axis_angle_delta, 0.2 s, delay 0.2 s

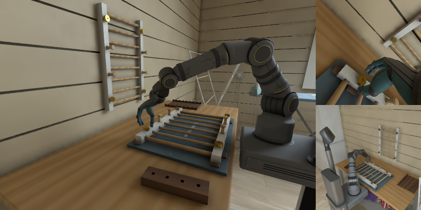R 539 273 74, -6 1 -100, 99 -13 -6, 41, tips 12 13 104, 20 66 105, 5 66 105. Base. Camera 209 790 309, 46 -86 -24, -88 -47 0

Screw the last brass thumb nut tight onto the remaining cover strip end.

position: -5.7 -2.9 7.0; gripper: 7.0; thumb: 0.1 -1.5 0.0; index: 0.0 1.4 0.0; middle: 0.0 1.4 0.0
